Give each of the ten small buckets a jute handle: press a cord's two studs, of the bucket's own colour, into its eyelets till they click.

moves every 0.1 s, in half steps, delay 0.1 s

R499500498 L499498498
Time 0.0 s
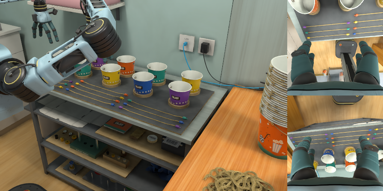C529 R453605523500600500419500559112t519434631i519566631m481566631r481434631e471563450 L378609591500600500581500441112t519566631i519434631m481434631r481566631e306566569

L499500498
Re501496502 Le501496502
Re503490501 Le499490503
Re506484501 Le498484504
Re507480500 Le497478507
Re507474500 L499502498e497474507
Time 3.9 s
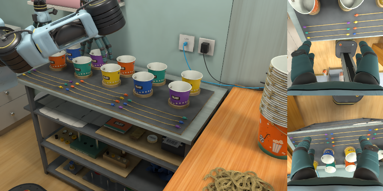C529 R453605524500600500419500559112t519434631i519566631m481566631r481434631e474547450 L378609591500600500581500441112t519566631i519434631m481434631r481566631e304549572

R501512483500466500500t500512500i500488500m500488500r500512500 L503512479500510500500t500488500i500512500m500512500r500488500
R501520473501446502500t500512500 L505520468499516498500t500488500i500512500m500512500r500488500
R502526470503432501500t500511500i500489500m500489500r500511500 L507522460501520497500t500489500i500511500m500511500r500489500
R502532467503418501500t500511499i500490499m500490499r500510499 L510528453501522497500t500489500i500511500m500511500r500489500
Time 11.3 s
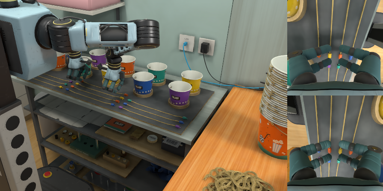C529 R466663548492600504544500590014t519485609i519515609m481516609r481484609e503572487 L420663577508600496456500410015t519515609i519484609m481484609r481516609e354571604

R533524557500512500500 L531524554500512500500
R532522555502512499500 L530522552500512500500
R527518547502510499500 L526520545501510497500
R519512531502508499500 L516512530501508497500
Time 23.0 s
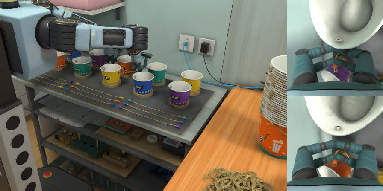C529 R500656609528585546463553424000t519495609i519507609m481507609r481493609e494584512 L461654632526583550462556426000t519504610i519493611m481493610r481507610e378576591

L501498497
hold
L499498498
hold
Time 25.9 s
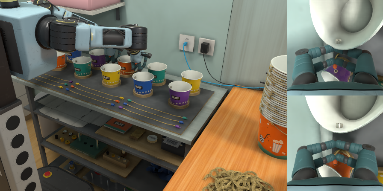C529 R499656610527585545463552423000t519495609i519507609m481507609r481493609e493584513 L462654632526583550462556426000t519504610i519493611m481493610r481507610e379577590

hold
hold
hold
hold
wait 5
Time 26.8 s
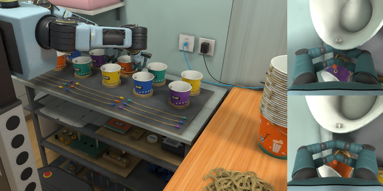C529 R499656610527585545463552423000t519495609i519507609m481507609r481493609e493584513 L462654632526583550462556426000t519504610i519493611m481493610r481507610e379577590

hold
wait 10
R496498500500502500500t500504497i500494496m500495496r500505496
R495498498t500506495i500490493m500491493r500509493
R495498498500504500500t500509493i500487489m500487490r500513490
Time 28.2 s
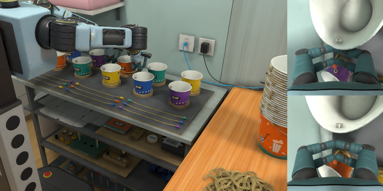C529 R499656610527585545463552423000t519495609i519506609m481507608r481493608e493584513 L462654632526583550462556426000t519503610i519493611m481493610r481507610e379577590

Ri500487489m500488490
Rm500488490r500512490
hold
hold
hold
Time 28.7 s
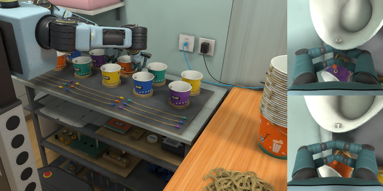C529 R499656610527585545462552424000t519496608i519506608m481506608r481494608e493584513 L462654632526583550462556426000t519503610i519493611m481493610r481507610e379577590

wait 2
R494498501
R492498502 L500500496
R490498503 L502500495
R488498507 L505500493
R484498508 L509500491
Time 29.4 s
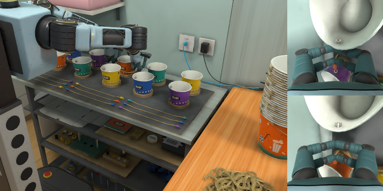C529 R499656610527585545462552424000t519496608i519506608m481506608r481494608e493584513 L462654632526583550462556426000t519503610i519492611m481493610r481507610e379577590

R482498509 L510500488i500508495
R480500509 L511500487t500496497
R480500509 L513502486
hold
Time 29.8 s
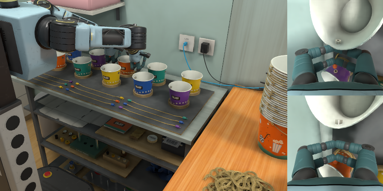C529 R498656611528585545462552424000t519496608i519506608m481506608r481494608e492584514 L462654631525583550462556426000t519503610i519492611m481493610r481507610e379577590

L513500486
hold
hold
hold
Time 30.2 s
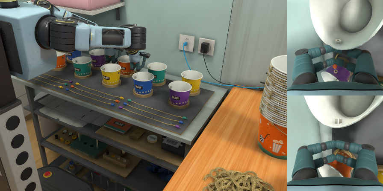C529 R498656611528585545462552424000t519496608i519506608m481506608r481494608e492584514 L462654632526583550462556426000t519503609i519492611m481493610r481507610e379577590

hold
hold
R488496504t500507495i500489492m500490493r500509493 L508500489
R494498501t500506496i500491493m500492494r500508494 L503498494
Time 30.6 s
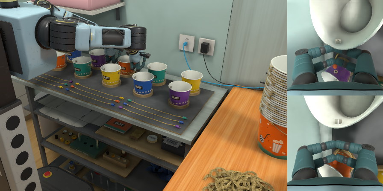C529 R498656611527585545461552424000t519496608i519506608m481506608r481494608e492584514 L462654631526583550462556426000t519503609i519492611m481493610r481507610e379577590

R496498500t500502497i500495495m500496496r500504496 L497496499
R497498499t500494500i500504499m500504499r500496500 L492492502498500496500
Rt500488501i500510501m500510501r500490501 L485484506497502490500
R499496498499502498500t500489501i500510501m500511501r500489501 L479476507493500483500
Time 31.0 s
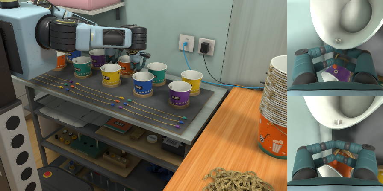C529 R498656611527585545462552424000t519492608i519508608m481508608r481492608e493584514 L462653632527583549462556426000t519503610i519492611m481493610r481507610e378576591

Ri500508501r500491501 L478470510488494477500t500497498i500507496m500504497r500496497
Rm500504500r500496500 L481470508483484473500m500505497r500495497
R496500500501502502500m500501500r500499500 L488472504480468467500t500496497i500507495m500505496
R494500501501502506500 L492476502478454464500i500508495m500506496r500494496
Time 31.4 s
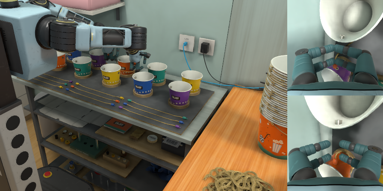C529 R498656611528585544461552424018t519483609i519517609m481517609r481483609e492584514 L459649633535582545472555421000t519504610i519492611m481493610r481507610e370572597

R489502501503502510500 L493480499474438460500
R486500503504504512500 L491482500469426455500
R484502504506506515500 L487484498465416451500
R482502505506506515500 L484484500460410447500
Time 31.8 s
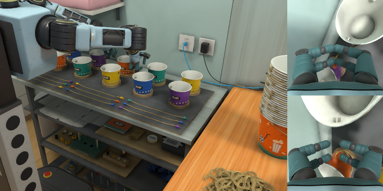C529 R497656611524586545458551425018t519483609i519517609m481517609r481483609e492585514 L459646633538580546512545411000t519504610i519493611m481493610r481507610e367572598

R484502504506506515500 L481486499458408443500
R486502503505504513500t500505500i500495500m500495500r500505500 L481488499458406443500e474512511
R488500504 L480494497459408445500e478514510
R492500502503502505500t500505500i500495500m500495500r500505500 L481496499458410447500
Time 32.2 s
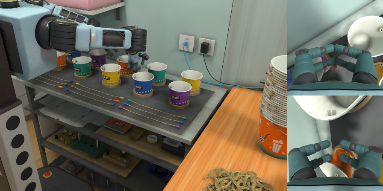C529 R495657612519586547452550428016t519484609i519516609m481516609r481484609e492586513 L457644633539580547558519421000t519504610i519493611m481493610r481507610e364574600

Rt500505500i500495500m500495500r500505500 L482502496458410447500
Rt500505500i500495500m500499500r500500501 L484504495457408448500
Rt500505500i500495500m500501500r500499500 L485508490457406450500
Rt500505500i500495500 L486512487458406452500
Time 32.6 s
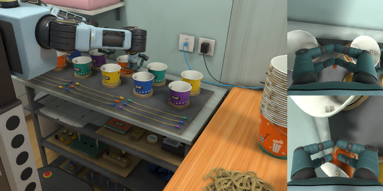C529 R494657612518586548450550429001t519491609i519509609m481513610r481487610e492586513 L454644633538579548591478464000t519504610i519493611m481493610r481507610e360578602

Rt500500499i500499499m500498498r500503498 L488514486460406455500
Rt500501498i500498497m500495497r500505497 L489518483463410456500
Rt500500498i500499498m500496498r500504498 L491518482466416462500
Rt500501499i500498498m500495498r500505498 L492518484469424464500
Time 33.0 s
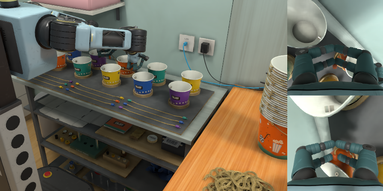C529 R494657612518586548450549429000t519493608i519507608m481512609r481488609e492586513 L452647631533581548587454518000t519504610i519493611m481493610r481507610e359583601

Ri500500499m500497499r500503499 L494520489472436469500
L495522496476446472500
L499528503476456477500
Ri500499500r500503498 L505530509477464478500
